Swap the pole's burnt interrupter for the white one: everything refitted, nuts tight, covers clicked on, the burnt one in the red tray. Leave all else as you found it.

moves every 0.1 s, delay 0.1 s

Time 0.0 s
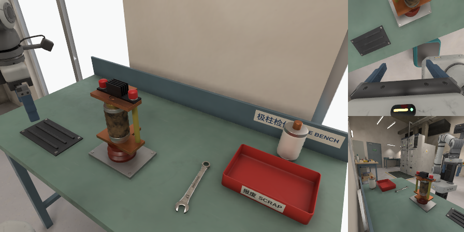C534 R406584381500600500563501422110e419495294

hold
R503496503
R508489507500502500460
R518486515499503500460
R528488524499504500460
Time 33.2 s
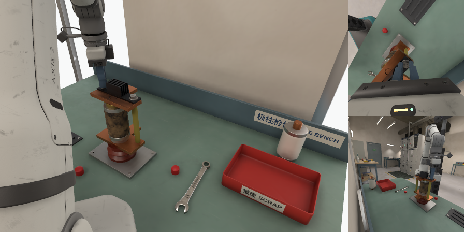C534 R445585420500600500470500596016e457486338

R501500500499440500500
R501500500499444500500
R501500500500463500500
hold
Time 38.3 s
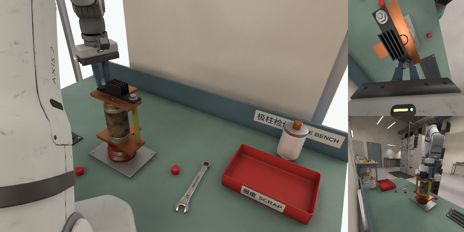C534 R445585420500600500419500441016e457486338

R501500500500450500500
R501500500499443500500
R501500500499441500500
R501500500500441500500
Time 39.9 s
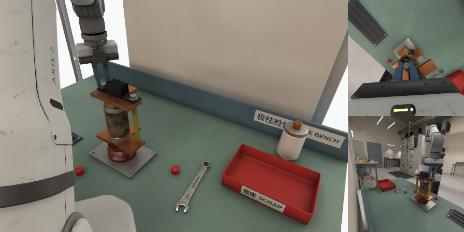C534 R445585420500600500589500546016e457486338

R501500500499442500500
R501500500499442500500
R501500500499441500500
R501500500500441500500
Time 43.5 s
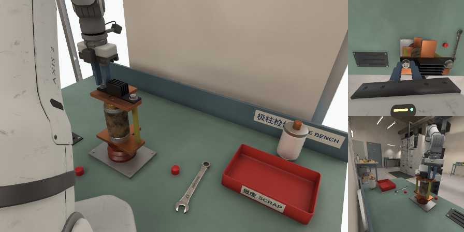C534 R445585420500600500583500444024e457486338

R500500500500558500500
R500500500500558500500
R500500500500558500500
R500500500500558499500
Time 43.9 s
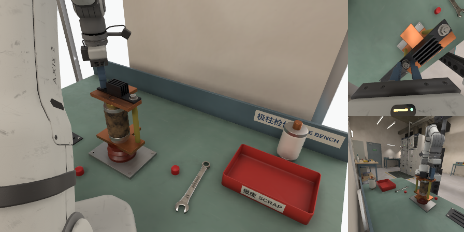C534 R445585420500600500517500402024e457486338

R500499500500558500500
R500500500500558500500
R500500500501558500500
R500500499500546499500
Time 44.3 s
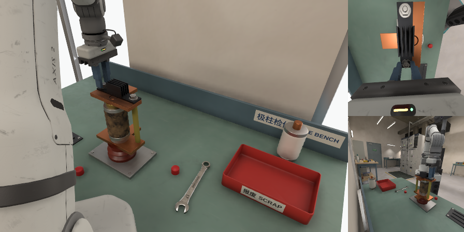C534 R445585420500600500441500419024e457486338

R500500500500524500500
R500500500500507500500
hold
R500499500500500500476
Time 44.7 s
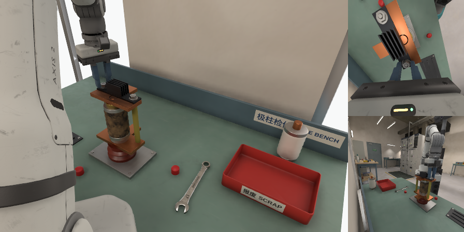C534 R445585420500600500419500442024e457486338

hold
hold
hold
hold
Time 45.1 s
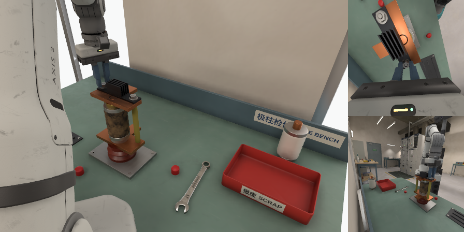C534 R445585420500600500419500442016e457486338

hold
R501500500500488500500
R501500500500466500500
R501500500500449500500
R501500500500442500500
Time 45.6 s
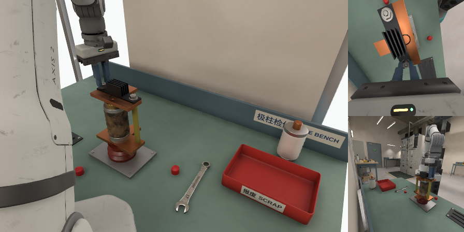C534 R445585420500600500431500427016e457486338

R501500500500442500500
R501500500500442500500
R501500500500441500500
R501500500499441500500
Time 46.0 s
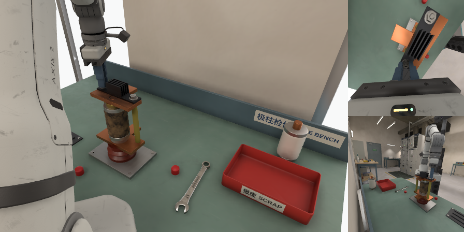C534 R445585420500600500503500400016e457486337

R501500500499441500500
R501500500499441500500
R501500500500441500500
R501500500500441500500
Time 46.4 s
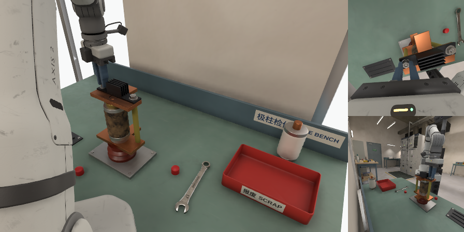C534 R445585420500600500575500434016e457486338

R501500500500442500500
R501500500499442500500
R501500500499442500500
R501500500500441500500
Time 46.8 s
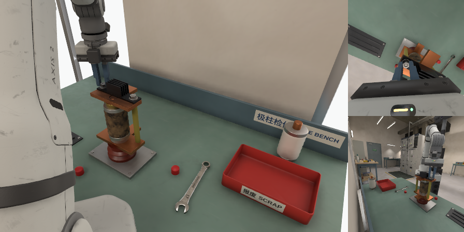C534 R445585420500600500600500508016e457486338

R501500500500442500500
R501500500500442500500
R501500500500442500500
R501500500500441500500
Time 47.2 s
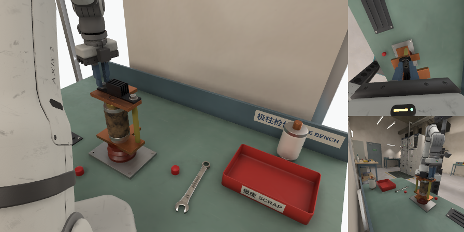C534 R445585420500600500563500577016e457486337

R501500500500441500500
R501500500499442500500
R501500500499442500500
R501500500500442500500
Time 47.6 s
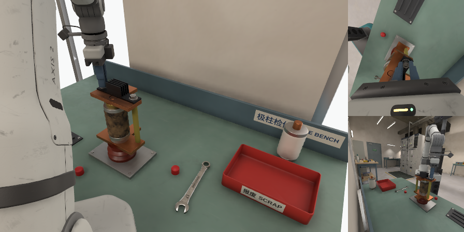C534 R445585420500600500488500599016e457486337

R501500500500442500500
R501500500500441500500
R501500500500453500500
R501500500500475500500
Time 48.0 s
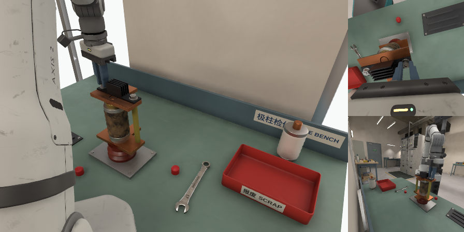C534 R445585420500600500420500560016e457486337

hold
hold
hold
R501500500499500500510
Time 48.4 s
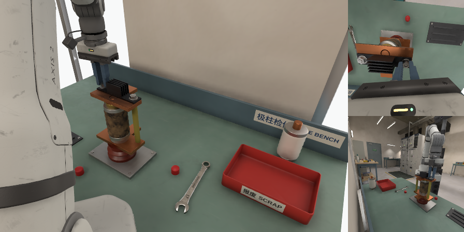C534 R445585420500600500409500541016e457486337

R501500500499500500508
R500500500500500500500
hold
R500500500500512500500
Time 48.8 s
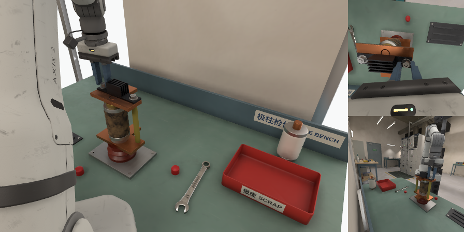C534 R445585420500600500409500541024e457486338

R500500500500534500500
R500500500500551500500
R500500499500557500500
R500500500500558499500
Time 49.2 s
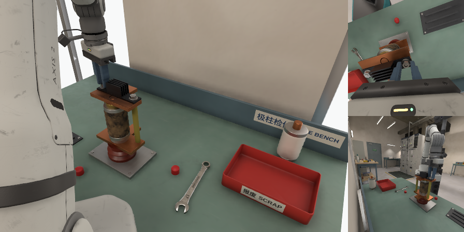C534 R445585420500600500439500579024e457486338

R500500500500558499500
R500500500500558500500
R500500500501558500500
R500499500500558500500
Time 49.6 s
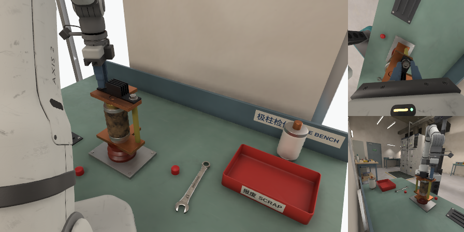C534 R445585420500600500515500599024e457486338

R500499500500558500500
R500500500500558500500
R500500500500558499500
R500500500500558499500
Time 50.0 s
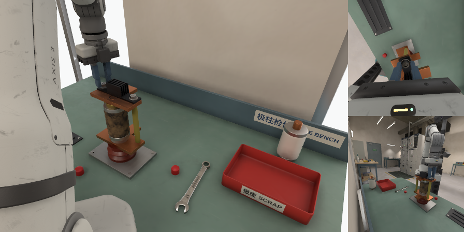C534 R445585420500600500581500558024e458486337

R500500500500558500500
R500500499500558500500
R500500500500558500500
R500500500500558500500
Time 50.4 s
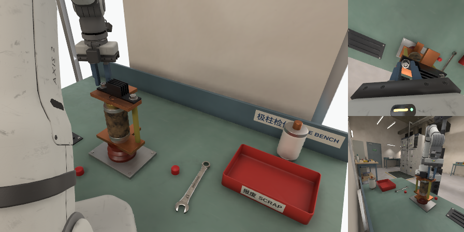C534 R445585420500600500598500481024e457486338

R500500500500558500500
R500499500500558499500
R500499500501558499500
R500500500501558500500
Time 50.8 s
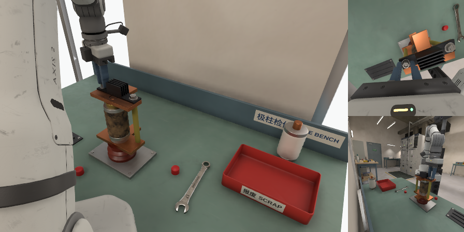C534 R445585421500600500555500416024e457486338

R500500499501558500500
R500500500500558500500
R500500500500558500500
R500500500500558500500
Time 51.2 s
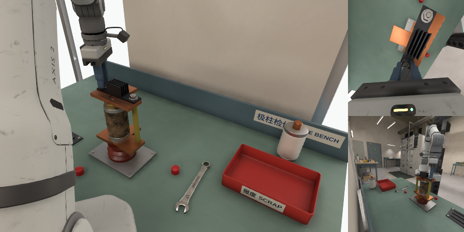C534 R445585420500600500477500403024e457486337

R500500500500558500500
R500500500500546500500
R500500500500524500500
hold
